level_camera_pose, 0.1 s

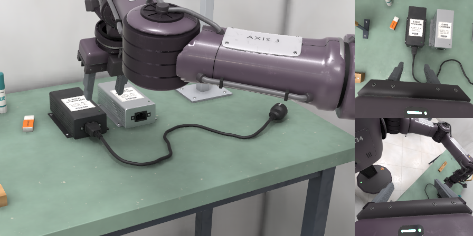R 297 167 989, -46 75 -48, -89 -42 19, 110. L -130 458 1070, -18 93 33, 88 0 48, 55. Camera 600, 1 43 90, 100 -3 0
R574542497454575452411458519110 L468614517482593533588500548055

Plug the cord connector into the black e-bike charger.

done
